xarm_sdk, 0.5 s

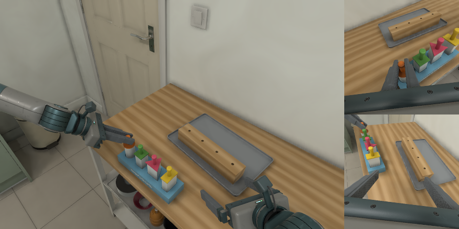R 507 -273 155, 60 51 -62, 65 -76 0, 128. L 589 100 121, 55 -55 -63, -71 -70 0, 16. Camera 131 -259 719, 70 29 -65, 39 -92 1
right.set_servo_cartesian([507.1, -272.7, 155.3, 179.9, -51.9, 40.9])
right.set_gripper_position(847)
left.set_servo_cartesian([589.3, 100.5, 120.8, -179.9, -50.8, -45.4])
left.set_gripper_position(108)

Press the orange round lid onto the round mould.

right.set_servo_cartesian([507.1, -272.8, 155.0, 180.0, -51.9, 40.9])
right.set_gripper_position(850)
left.set_servo_cartesian([589.3, 100.9, 114.3, -180.2, -50.6, -45.1])
left.set_gripper_position(0)
